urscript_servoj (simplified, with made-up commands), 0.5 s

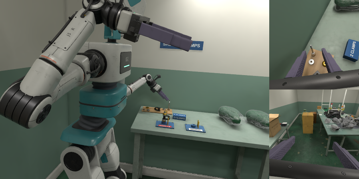R joints 3 75 61 141 79 -88 -135, 398 -379 1303, 96 -1 -29, -4 -99 -11, 128. L joints -12 24 63 100 41 -71 158, 325 708 863, 62 37 -69, 51 -86 0, 52. Torso joints 383. Base. Camera 376 -888 1285, -20 95 -22, 98 21 5
right: servoj([0.0473, 1.3115, 1.0625, 2.4621, 1.3735, -1.5323, -2.3616])
right: rq_move(0)
left: servoj([-0.2084, 0.4216, 1.0955, 1.7423, 0.7140, -1.2398, 2.7591])
left: rq_move(151)
set_torso([0.383])
set_base([0.000, 0.000, 0.0000])

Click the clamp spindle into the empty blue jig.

right: servoj([0.0468, 1.3107, 1.0622, 2.4633, 1.3721, -1.5323, -2.3613])
left: servoj([-0.1472, 0.4166, 1.1081, 1.7099, 0.6517, -1.2665, 2.7464])
left: rq_move(157)
set_base([0.000, 0.000, -0.0003])
